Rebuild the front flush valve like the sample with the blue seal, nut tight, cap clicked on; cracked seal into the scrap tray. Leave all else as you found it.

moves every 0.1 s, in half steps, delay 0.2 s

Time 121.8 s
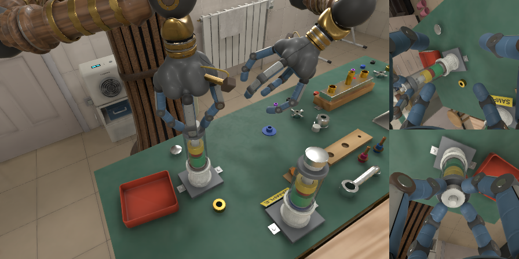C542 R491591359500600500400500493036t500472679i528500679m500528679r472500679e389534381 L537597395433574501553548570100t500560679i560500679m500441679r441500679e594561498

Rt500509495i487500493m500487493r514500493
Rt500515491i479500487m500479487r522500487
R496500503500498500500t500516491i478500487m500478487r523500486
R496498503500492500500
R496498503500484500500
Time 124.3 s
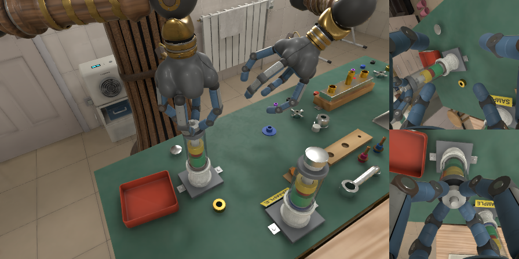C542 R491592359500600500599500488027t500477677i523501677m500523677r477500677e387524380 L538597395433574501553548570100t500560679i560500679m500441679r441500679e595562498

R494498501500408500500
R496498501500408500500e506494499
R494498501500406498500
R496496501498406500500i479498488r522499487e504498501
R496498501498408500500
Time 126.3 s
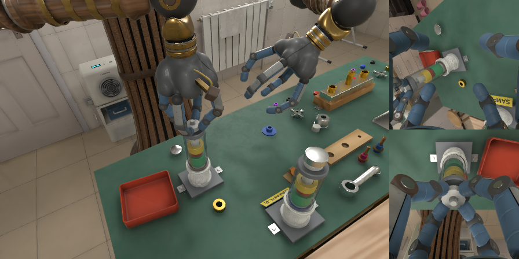C542 R491591359500600500404500529027t500476678i523500677m500522677r476500677e387520380 L537597395433574501553548570100t500560679i560500679m500441679r441500679e594560498

R496498501500508500500t500502499i497500499m500497499r504500499
R496498503500518500500t500499500i501500500m500501500r499500500
R496498501500534500500t500499500i501500500m500501500
R498500500500552500500t500499499i501500499m500502499r498500499
R498500500500572500500t500498499i502500499m500502499r498500499e510502501
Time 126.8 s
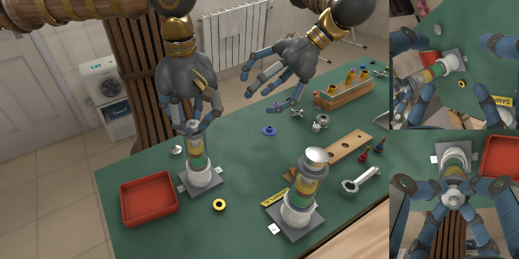C542 R491591359500600500408500538030t500474678i525499678m500524677r475500678e387520380 L537597395433574501553548570100t500560679i560500679m500441679r441500679e594560498

R498498502500586500500m499502500
R498496502500592500500t500498500m499502500r499499500e506504501
R498498502500592500500
R496500503500592500500i501500500e508508501
R496500503502592500500t500499501i503501501m500502501r499500501
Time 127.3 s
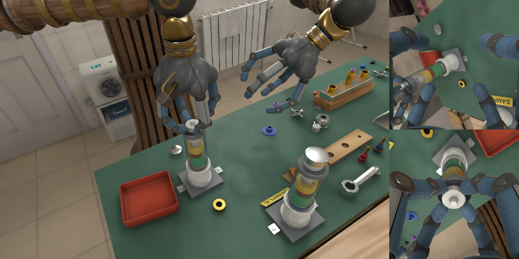C542 R491591359500600500459500591036t500471677i527499677m500527677r472500677e387521380 L537597395433574501553548570100t500560679i560500679m500441679r441500679e594560498

R496498503502592500500t500498501i503501502m500503502r498500501e508508501
R496498501500592500500i503501502r498500501
R498496500500592500500i502500501m500502501r498500501e510506501
R498498502500592500500
R498498502500592500500i501500500e510506501
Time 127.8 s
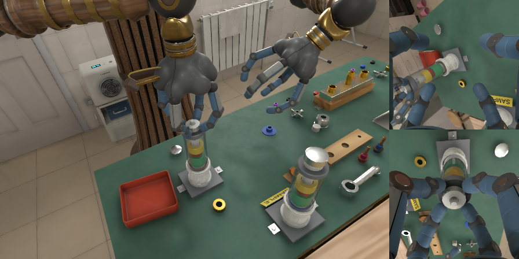C542 R490591359500600500544500590041t500469678i530500678m500530678r470500678e387523380 L537597395433574501553548570100t500560679i560500679m500441679r441500679e594560498

R498500502500592500500m500501500
R496498503500592500500e508506501
R496498503502592500500
R496498501502592500500e506506501
R498500500500592500500
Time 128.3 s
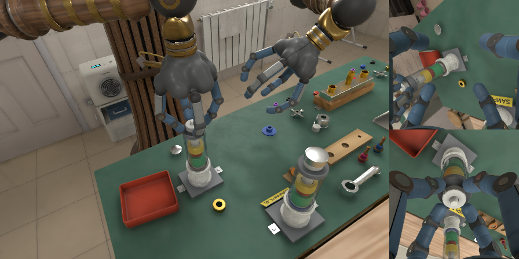C542 R491591359500600500597500523042t500469679i531500679m500531679r469500679e388525380 L537597395433574501553548570100t500560679i560500679m500441679r441500679e594560498

R498498502500592500500
R498498502500592500500e504508501
R498498500500592500500
R496498503500592500500
R496498503502592500500e506508501
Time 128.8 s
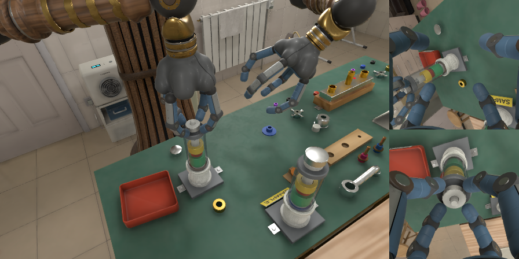C542 R491591359500600500580500440042t500469679i531500679m500531679r469500679e388527380 L537598395433574501553548570100t500560679i560500679m500441679r441500679e594560498

R496498503502592500500
R498498500500592500500
R498500502500592500500e507512503
R498500502500592500500
R496498503500590500500
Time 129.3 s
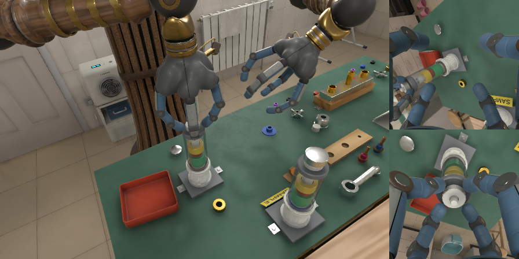C542 R491591359500600500504500400042t500469679i531500679m500531679r469500679e388529381 L537597395433574501553548570100t500560679i560500679m500441679r441500679e594560498

R496498503500592500500e507516503
R498498500500596500500e504506501
R498498500500596500500
R496498503500596500500
R496498503500584500500e507514503
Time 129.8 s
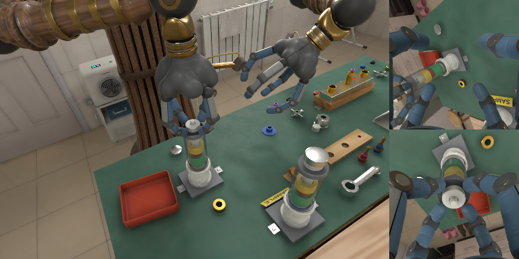C542 R491591359500600500424500434042t500469679i531500679m500531679r469500679e389532381 L537597395433574501553548570100t500560679i560500679m500441679r441500679e594560498

R496498503500566500500
R498498502500542500500
R498500502
hold
R496498501498500500500
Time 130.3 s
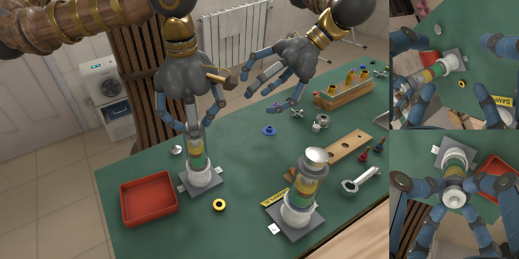C542 R491591359500600500401500490042t500469679i531500679m500531679r469500679e389536382 L537597395433574501553548570100t500560679i560500679m500441679r441500679e594560498

hold
Rr501500500
R496498503500496500500t500504500i496500500m500496500r505500500
R498498502500488500500
R498498502500474500500t500504500i496500500m500496500r505500500
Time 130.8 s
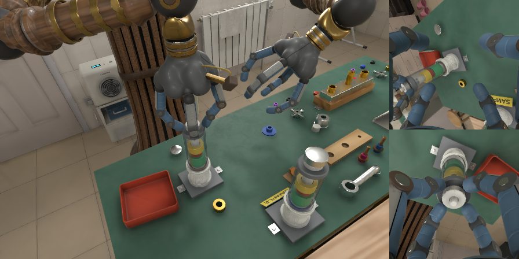C542 R491591359500600500401500490042t500469679i531500679m500531679r470500679e389536382 L537597395433574501553548570100t500560679i560500679m500441679r441500679e594560498

R496498503500460500500t500504500i495500500m500495500r504500500e504492499
R496498503500440498500t500501500i497500499m500497499r503500499e495456493
R498498500500422498500t500506497i491500496m500491496r510500495e494424489
R496498501500412500500t500511494i483500491m501483491r517501490e501444494
R498496500500408500500t500513493i480500489m501480489r521501488
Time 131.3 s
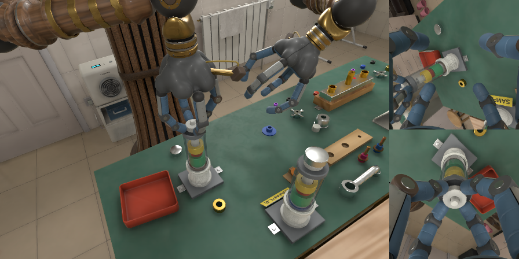C542 R491591359500600500412500452031t500475678i525500679m499526679r475499679e388531381 L537597395433574501553548570100t500560679i560500679m500441679r441500679e594560498

R498496500500408500500e504494501
R498496500500408498500
R498496500500408498500r520502489e508494499
R498494500500408500500
R498494500500408500500e508496501
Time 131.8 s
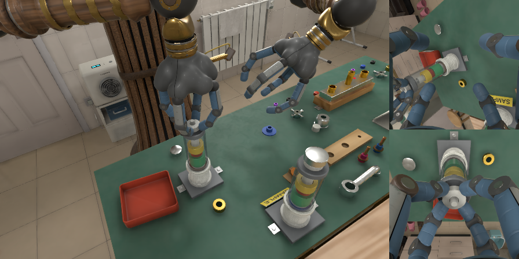C542 R491592359500600500480500402027t500477677i523500677m499524677r477498678e388524380 L537597395433574501553548570100t500560679i560500679m500441679r441500679e594559498

R498496500500408500500
R498496502500408498500e504490499
R498496502498408498500
R498496502498408500500
R498496500500408500500e510500501
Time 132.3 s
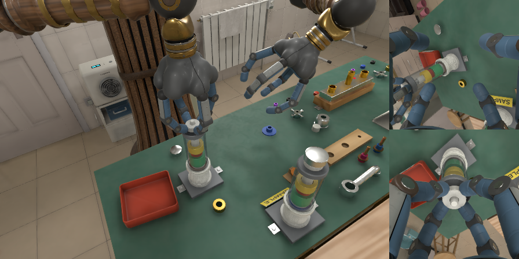C542 R491592359500600500563500422027t500477677i524500678m499523677r477499678e388521380 L537598395433574501553548570100t500560679i560500679m500441679r441500679e594560498

R498496502500408500500
R498496502500408498500e508496501
R498496502500406498500 Le497500492
R498496502498408500500e506498501
R498494502498408500500
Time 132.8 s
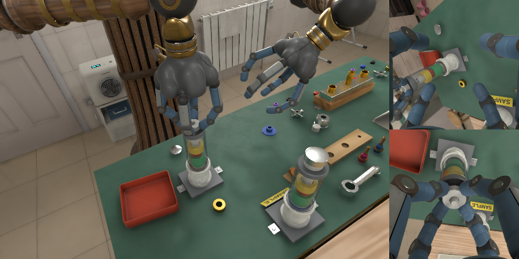C542 R491591359500600500600500499027t500477677i524500678m499523677r477499678e388521380 L537597395433574501553548570100t500560679i560500679m500441679r441500679e594559498

R498496502500408500500e506494499
R498496502500408498500
R498494502500408500500e506498501
R496496503500408500500
R496496503500408498500e504496499
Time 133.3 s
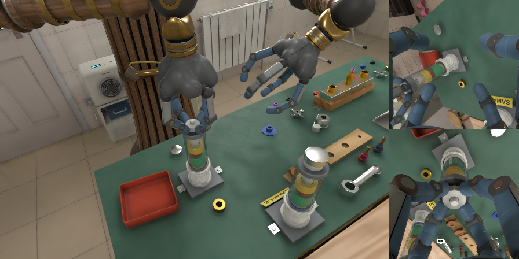C542 R491591359500600500564500577027t500477677i524500678m499523677r477499678e388520380 L537597395433574501553548570100t500560679i560500679m500441679r441500679e594561498

R496496503500408498500
R498496502498408500500e508500501
R498496502498408500500
R496496503500408498500e506498499
R496496503500408498500 Le499500492
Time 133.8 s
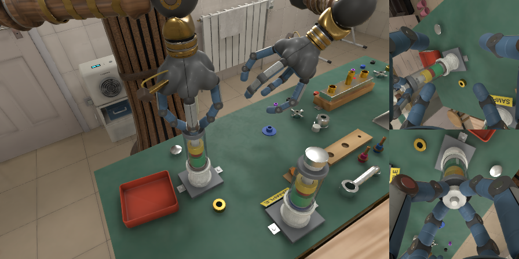C542 R491591359499600500482500598027t500477677i524500678m499524677r477499678e388519380 L538597395433574501553548570100t500560679i560500679m500441679r441500679e594560498

R496496501500408500500
R496496501500408500500
R496496503500422498500
R498496502500440498500
R498496500500464500500e508498501
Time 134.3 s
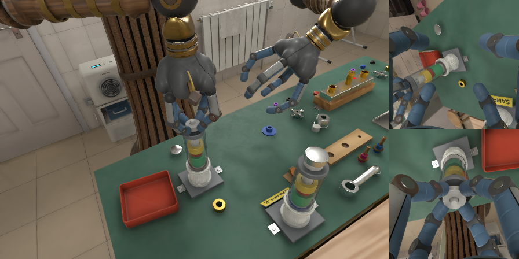C542 R491591359500600500413500550027t500477677i524500677m499524677r477499678e388518380 L537597395433574501553548570100t500560679i560500679m500441679r441500679e594560498

R496496501500486500500
hold
hold
R496496501500508500500t500510495i484499491m501484492r517502491
R498496502500516500500t500504498i493500497m500493497r507501497
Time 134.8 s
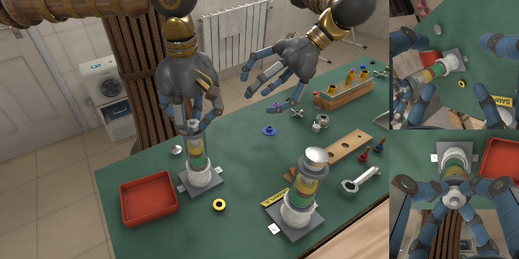C542 R491591359500600500404500529027t500477677i524500677m499524677r477499678e388518380 L538597395433574501553548570100t500560679i560500679m500441679r441500679e594560498

R498496502500532500500t500499500i500501500m499500500r500499500
R496496501500548500500t500499500i501501500m499501500r499499500
R496498501500568500500t500498500i501500500m500501500r499500500e506502501
R496498503500584500500i502500499m500502499r499500499 Le497500492
R498500502500590500500t500498500i503500500m500502499r498499499e508504501
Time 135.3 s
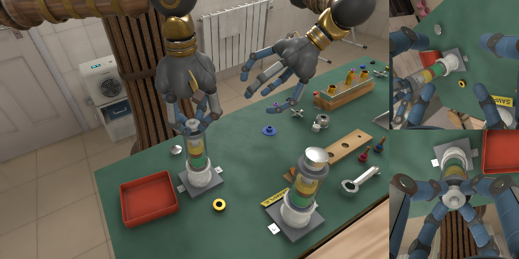C542 R491591359500600500417500556031t500475678i525500678m499526678r474499679e388519380 L537597395433574501553548570100t500560679i560500679m500441679r441500679e594560498

R498500502500592500500m499502499
R496498501500592500500t500499499e506500499
R496500503500592500500r499500500
R498496502500592500500t500498500i501500500m501501501r498501500e510504501
R498496502500592500500t500498502i502500501m501502502r497501501
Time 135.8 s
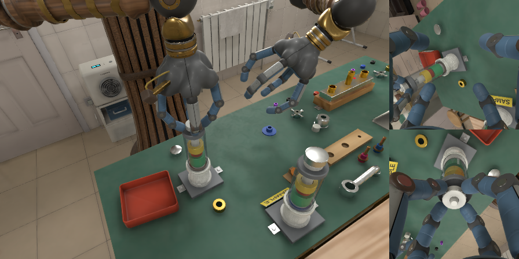C542 R491592359500600500489500599036t500472677i528500678m499528677r473498678e388519380 L537598395433574501553548570100t500560679i560500679m500441679r441500679e594560498

R496500503502592500500t500498502e508506501
R496500501502592500500
R496498501500592500500t500499500i501500500r499501500e508504501
R496500503500592500500i501500500
R498498502500592500500e506502499
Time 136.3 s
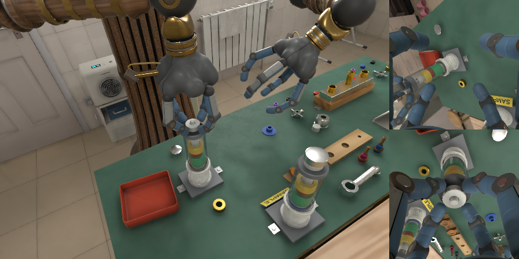C542 R491591359500600500570500571041t500470679i530500679m500530679r470499679e388520380 L537597395433574501553548570100t500560679i560500679m500441679r441500679e594560498

R498500502500592500500
R498496500500592500500e510506501
R498496500502592500500
R496500503502592500500e508506501
R496500503500592500500
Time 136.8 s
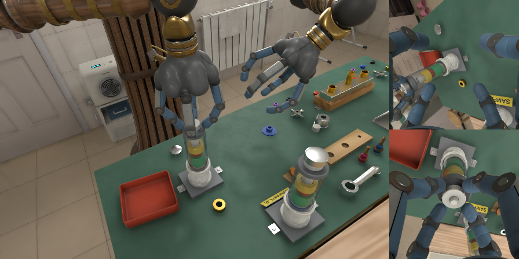C542 R491591359500600500600500491041t500469679i530500679m500530679r469500678e388520380 L538597395433574501553548570100t500560679i560500679m500441679r441500679e594560498

R496498503500592500500e508506501
R496498503500592500500
R496498501500592500500e506504499
R496500501500592500500
R498498500500592500500e506506501
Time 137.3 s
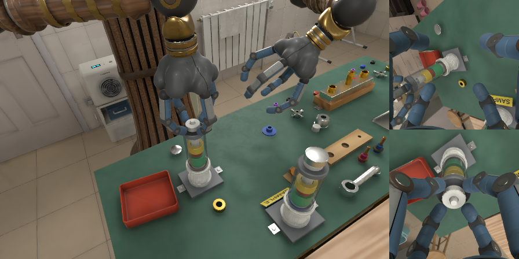C542 R491591359500600500557500418041t500469679i530500679m500530679r469500678e388522380 L537597395433574501553548570100t500560679i560500679m500441679r441500679e594559498

R498496502500592500500
R497498505500592498500e506510501
R496500503500590498500e506510501
R498498500500592500500
R498500500502592500500e506508501
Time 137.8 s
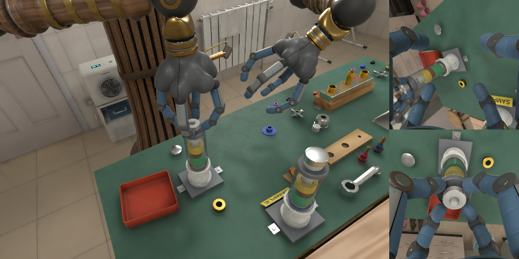C542 R491591359500600500472500404042t500469679i530500679m500530679r469500678e388523380 L537597395433574501553548570100t500560679i560500679m500441679r441500679e594560498

R496500503500592500500
R496498503500592500500m500501500e504508501
R496498503500586500500
R496498501500572500500e508508501
R498500502500552500500
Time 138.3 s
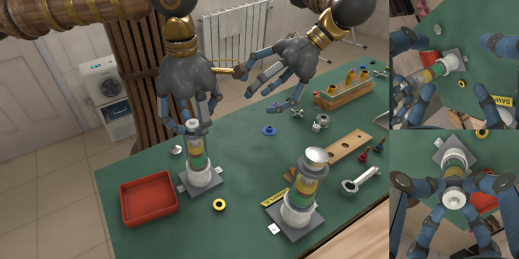C542 R491591359500600500409500460042t500469679i530500679m500530679r469500678e388525380 L538597395433574501553548570100t500560679i560500679m500441679r441500679e594560498

R498498502500526500500
hold
hold
R496498501500492498500t500504500i497500500m500496500r503500500
R496498501500484498500t500505500i496500500m500495500r504500500
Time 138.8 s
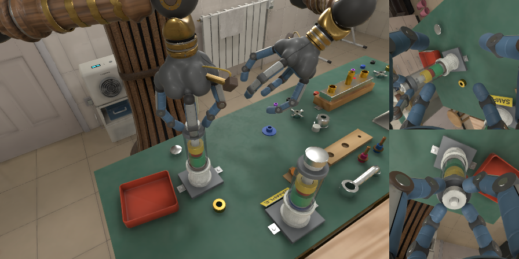C542 R491591359499600500400499490042t500469679i530500679m500531679r469500678e388526380 L537597395433574501553548570100t500560679i560500679m500441679r441500679e594560498

R498498502500468500500t500505500i495500500m500495500r504500500e504490499
R498498502498452500500t500504500i495500500m500495500r504500500
R498498502498432500500t500501499i498500499m500498499r501500499
R496498501500416500500t500506497i491500495m501490495r509500496e506500501
R496498501500408500500t500512494i483500491m501482490r517500491
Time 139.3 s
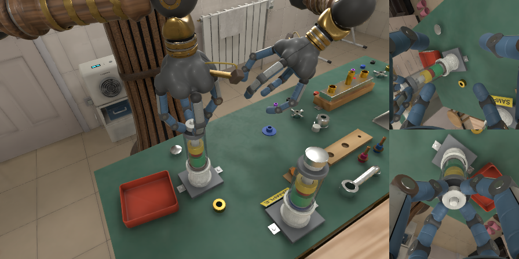C542 R491591359500600499408500461031t500475679i525500679m499526679r474500679e388524380 L537597395433574501553548570100t500560679i560500679m500441679r441500679e594561498

R496498503500408500500t500515492i480500489m501479488r520500489e502490500
R496496503500408500500m501480489r519500490
R498496500500406500500t500513493
R498496500500406498500e504498501
R496496501500408498500i482500490
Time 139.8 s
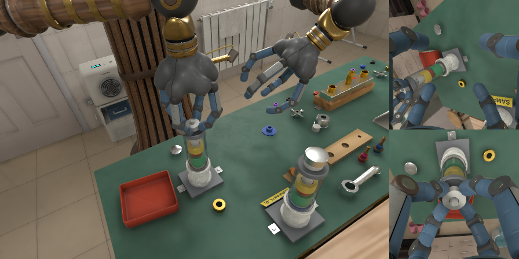C542 R491591359499600500470500404028t500477678i524500677m500524678r476500677e388523380 L538597395433574501553548570100t500560679i560500679m500441679r441500679e594561498

R496496501500408500500e510494501
R498496500498408500500
R498496500498408500500e506494499
R496496503500408500500 Le499502490
R498496500500408500500
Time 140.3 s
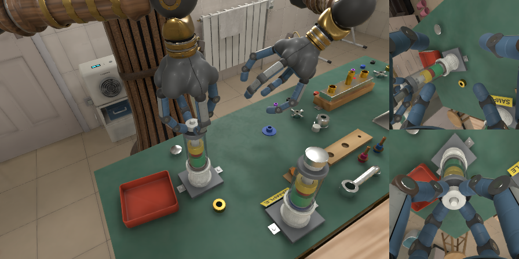C542 R491591359500600500555500417028t500476678i523500677m500524678r476500677e388522380 L538597395433574501553548570100t500560679i560500679m500441679r441500679e594560498

R498496500500408498500
R496496503500408498500e504502501
R498496502498406500500 Le499500492
R498496502498406500500e508496501
R498496502500408500500
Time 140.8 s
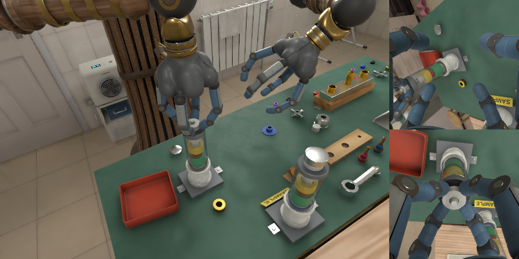C542 R491591359500600500599500489028t500476678i524500677m500524678r476500677e387521380 L537597395433574501553548570100t500560679i560500679m500441679r441500679e594559498

R498496500500408498500e504492499
R496496503500408498500
R498496500498408500500
R498496500500408500500e508500501
R496496503500408498500i481501490m499480489r517498491
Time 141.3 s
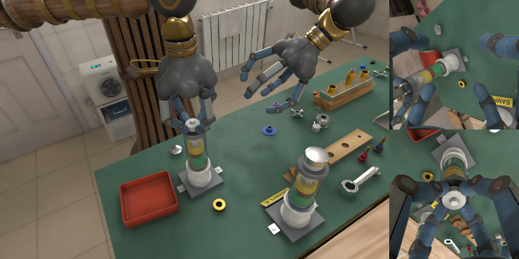C542 R491591359500600500571500570028t500476678i524500677m500524678r476500677e388519380 L537597395433574501553548570100t500560679i560500679m500441679r441500679e594560498

R496496503500408498500e502494500
R498496502500406500500
R498496502498406500500
R498496502500408498500e504500501
R498496500500408498500
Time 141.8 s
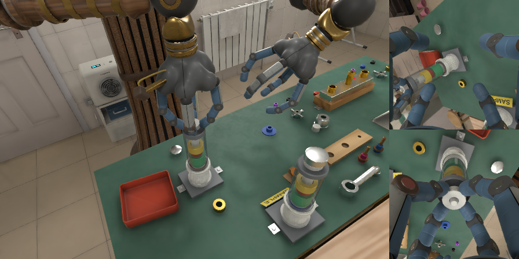C542 R491591359499600500491500600028t500476678i524500677m500524678r476500677e388519380 L537597395433574501553548570100t500560679i560500679m500441679r441500679e595561498

R496498503500408498500e506498499
R496502503500408500500
R498498500498412500500e506500501
R498496500500428498500
R496498503500448498500
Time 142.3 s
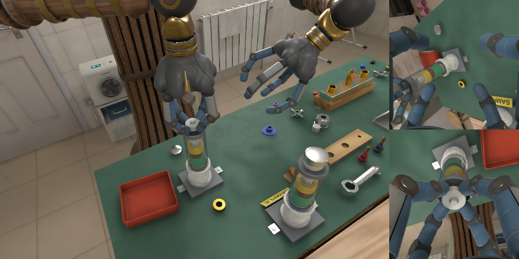C542 R491591359500600500417500556028t500476678i524500677m500524678r476500677e388518380 L538598395433574501553548570100t500560679i560500679m500441679r441500679e595561498

R496502503500474500500
hold
hold
hold
hold
